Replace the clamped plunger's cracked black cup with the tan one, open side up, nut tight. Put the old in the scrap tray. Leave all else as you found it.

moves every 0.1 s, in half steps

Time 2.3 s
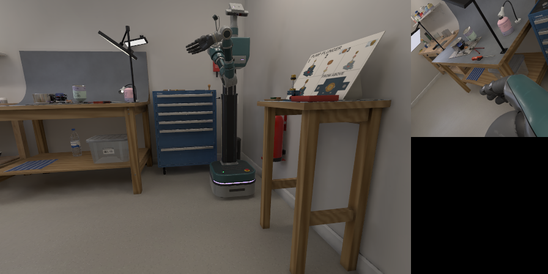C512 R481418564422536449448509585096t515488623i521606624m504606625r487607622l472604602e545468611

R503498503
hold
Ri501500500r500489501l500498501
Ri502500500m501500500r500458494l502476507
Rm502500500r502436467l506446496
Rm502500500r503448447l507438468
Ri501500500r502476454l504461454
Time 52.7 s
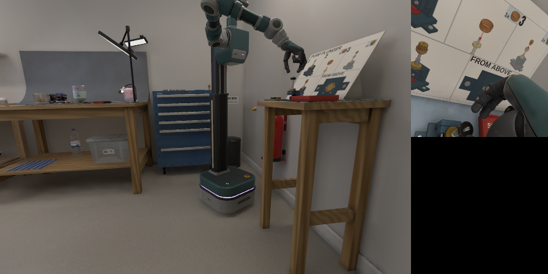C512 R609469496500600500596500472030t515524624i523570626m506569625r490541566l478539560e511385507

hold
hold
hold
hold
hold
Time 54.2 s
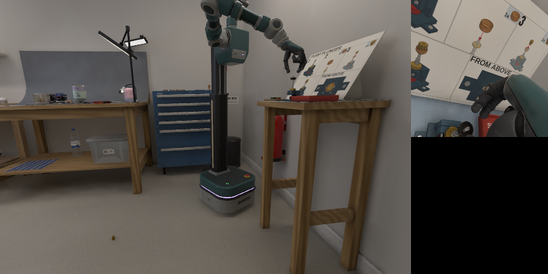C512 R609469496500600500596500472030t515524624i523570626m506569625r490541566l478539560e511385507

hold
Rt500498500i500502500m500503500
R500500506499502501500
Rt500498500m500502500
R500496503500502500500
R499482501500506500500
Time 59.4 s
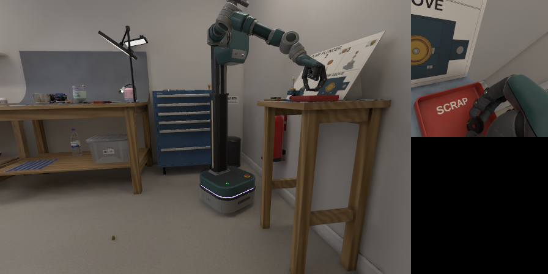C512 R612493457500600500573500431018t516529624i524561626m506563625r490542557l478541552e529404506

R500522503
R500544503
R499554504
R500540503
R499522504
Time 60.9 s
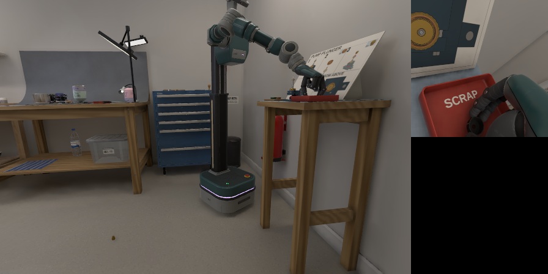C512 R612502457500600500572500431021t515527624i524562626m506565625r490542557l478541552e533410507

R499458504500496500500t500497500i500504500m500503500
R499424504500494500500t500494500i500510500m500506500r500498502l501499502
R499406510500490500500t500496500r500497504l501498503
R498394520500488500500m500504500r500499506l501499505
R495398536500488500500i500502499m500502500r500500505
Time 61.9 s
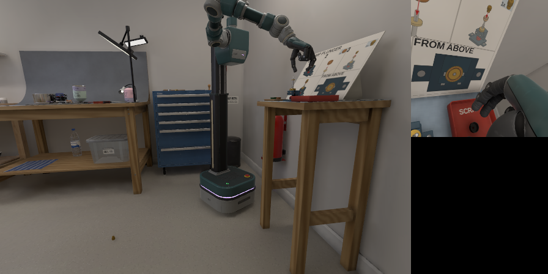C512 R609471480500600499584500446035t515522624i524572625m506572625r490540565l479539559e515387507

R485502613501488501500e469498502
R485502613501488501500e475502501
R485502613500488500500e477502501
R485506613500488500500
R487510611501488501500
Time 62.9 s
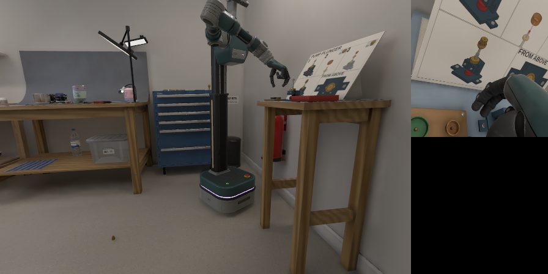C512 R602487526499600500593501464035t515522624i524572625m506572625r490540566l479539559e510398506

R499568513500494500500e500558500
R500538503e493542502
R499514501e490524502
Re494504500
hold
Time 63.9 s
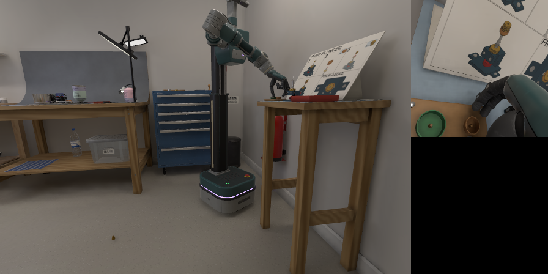C512 R603499527500600500594500466035t515522624i524572625m506572625r490540566l479539559e513410506

R499518504
hold
R500500503
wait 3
Rt500503500i500498500m500497500
R501498501t500505500i500496500m500495500
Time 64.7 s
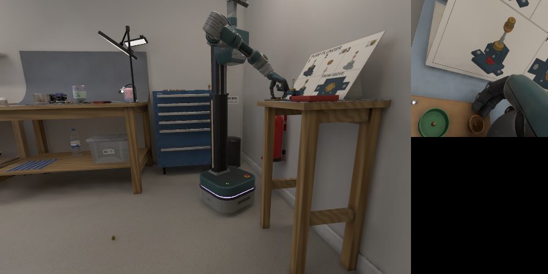C512 R603501527500600500594500466034t515522624i524572625m506571625r490540566l479539559e513412506

Rm500495500
R501498501500502500500t500504500i500496500m500495500
Rt500504500i500496500m500495500
R500500503500502500500t500504500i500496500m500495500
Rt500504500i500496500m500495500
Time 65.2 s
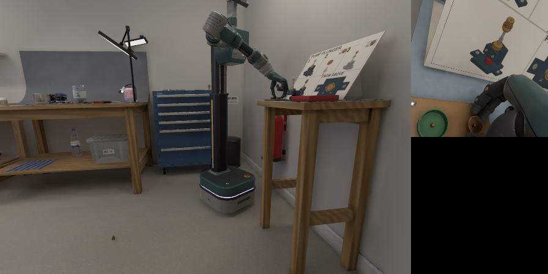C512 R603500527500600500594500465021t515528624i524566625m506564626r490540566l479539559e513412506

R500500503500502500500t500499500i500496500m500500499
Ri500496500m500500499
Ri500496500
R500496503t500504500i499500500m500498500
R500492503t500507498i499499499m500496499r500500498l500500499
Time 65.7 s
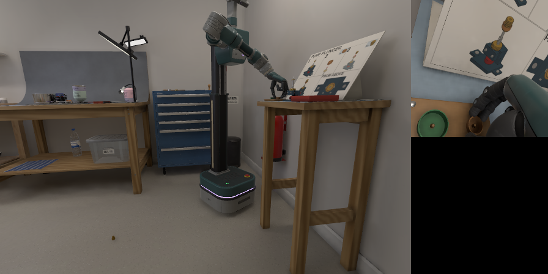C512 R603500527500600500593500464020t515527625i524562626m506564625r490540566l479539559e513412506

R500486503t500506499m500497499r500500497l500500498
R500478503i500497499m500496499l501500497
R500470503t500505499r500500497
R500466503l500501498
R500476503t500506499r500501498
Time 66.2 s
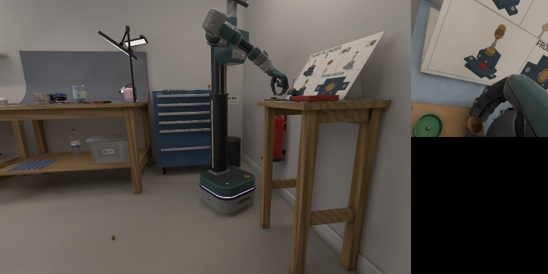C512 R603495527500600500593500464019t515529624i524562625m506563626r490540562l479539556e512409506

Rr500501498l500501498
R500498503
hold
hold
R501482496
R503464484500502500500
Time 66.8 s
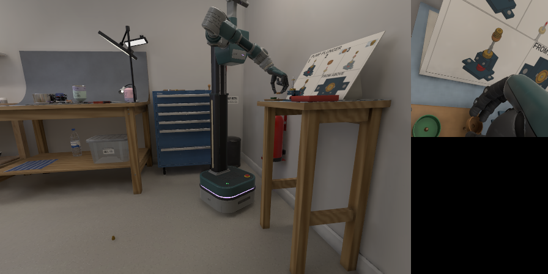C512 R603493527500600500593500464019t515529625i524562625m507563626r490541560l479540554e511407506

R508448461
R511442443500502500500
R514434430500502500500e493438502
R514430427500504500500e492434503
R514428424e498438506
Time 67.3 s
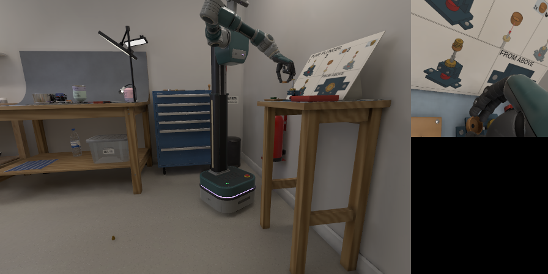C512 R606478512500600501593500462019t515529625i524562625m507563626r490541560l479540554e509394506

R513434426e498452506
R513452431500502500500e504468504
R512478441500504500500e507486501
R508506464e511500499
R503524487
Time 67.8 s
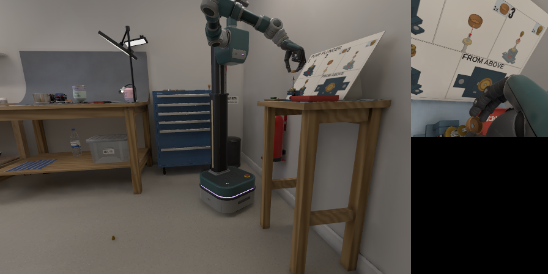C512 R609469495500600501592500460019t515529625i524562625m507563626r490541560l479540554e510387507

R500522503
hold
Ri500499500r499501499
hold
hold
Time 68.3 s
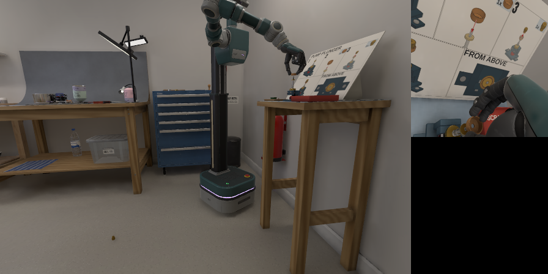C512 R609472495500600501592500460019t515529625i524562625m507563626r490542560l479540554e511388507

R499500501
hold
R500504503
R500506503
R502508504
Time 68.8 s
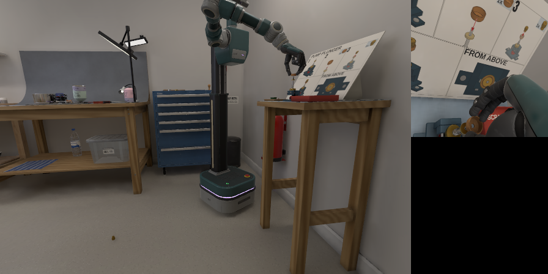C512 R609473495500600501592500460019t515529625i524562625m507563626r490542560l479541554e511389506

R499508504
hold
R499504504m500495498
hold
hold
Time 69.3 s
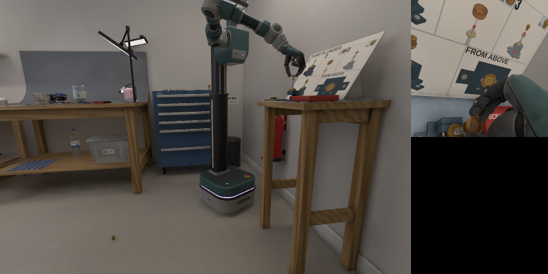C512 R609474495500600501592500460019t515529625i524562625m507563625r490542560l479541554e511389506

hold
R500506503m499496498
R500512503
R500516503
R500514503
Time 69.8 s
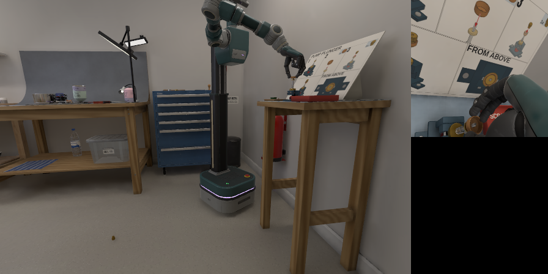C512 R609476495500600501592500460018t516529625i524562625m506563625r490542560l479541554e512391506

R500510503
hold
hold
Rt499504499m500497499
Rt500501500i500499500m500499500
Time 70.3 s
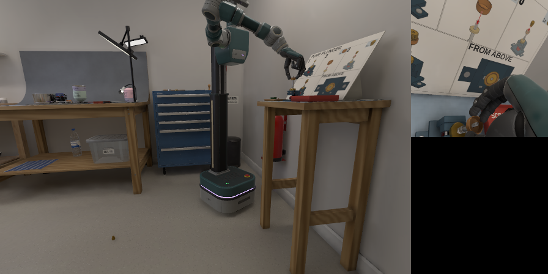C512 R609477495500600501592500460018t516529625i524562625m506563625r490542560l479541554e512391506

R500500503500502500500t500499500i500501500m500501500
R500498503t500499500i500502500
R502480504t500498500i500502500m500502500
R502462504t500497500i500503500m500503500
R502446504t500495500i500506500m500506500r500500501l500500501
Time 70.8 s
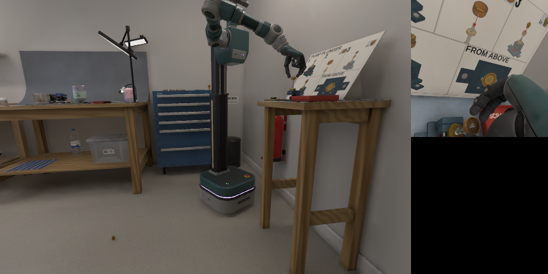C512 R609474495500600501591500459023t516526625i524565625m506565625r490542560l479541554e511390506

R499448504499506501500t500495500i500507500m500507500r500499503l500499502
R499464504499534501500r500498503l500499504
R502486504500566500500i499503500r500498503
R502498504500590500500r500499503l501499503
R503500503500600500500l501500502
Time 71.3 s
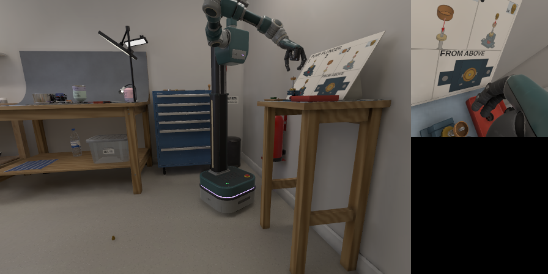C512 R609467495500600501569501428035t515522625i524572625m506572625r490539564l478539558e514387507

R503500503500606500500
R502500504500608500500r500501501
R500500506499608501500
R500500506500606503500
R502502504501606501500r500500501
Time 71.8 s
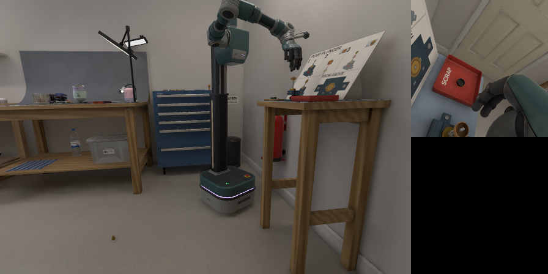C512 R609467495501600500485500401035t516521625i523572625m506572625r490540565l479539559e534390508

R500502503501608501500
R499502504501608501500e582510525
R500500506500608503500e586490533
R502496504500606503500e577490534
R502498504501606501500
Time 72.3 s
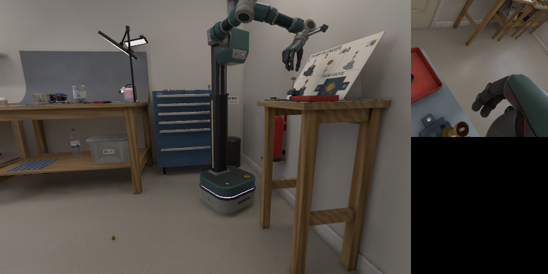C512 R609467495500600500412500453035t516521625i523572625m506572625r490540566l479539559e554392514

R500500503501606499500
R499502501500606500500
R499500501500606500500
R499498504501606501500
R480496504497584497500
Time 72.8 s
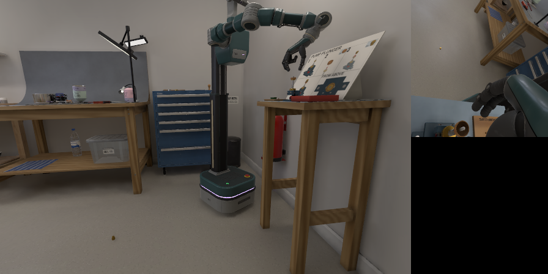C512 R609467495500600500410500543035t516521625i523572625m506572625r490540566l479539559e561401518

R452494503493550493500
R417490503485528490500
R396488506481524488500e361446454
R384488507481526488500e352446468
R383488508481526488500e353458482
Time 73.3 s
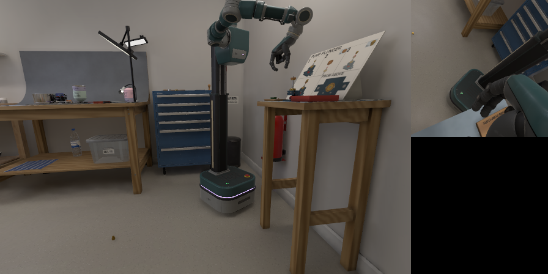C512 R589465495506599487430514570035t516521625i523572625m506572625r490540566l479539559e532392507

R383490508479524487500e350474495
R384490507479526487500e350490506
R386490508482526487500e354504517
R387490507482526487500
R398492506482522490500
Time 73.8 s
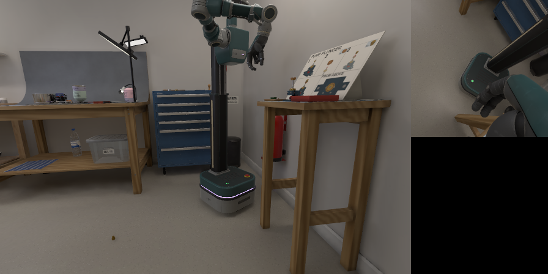C512 R560462495513594468449534579035t516521625i523572625m506572625r490540566l479539559e494390509

R417492506485520492500
R449494506491512495500
R478498504496506499500
hold
hold
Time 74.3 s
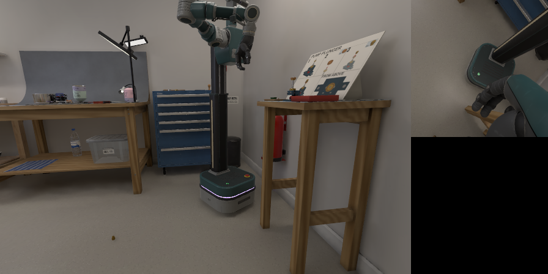C512 R548461495513591460459542581035t516521625i523572625m506572625r490540566l479539559e480391515

hold
R492498503498506514500
R485498502496514529500
R484498500495518536500
R486500501497518537500
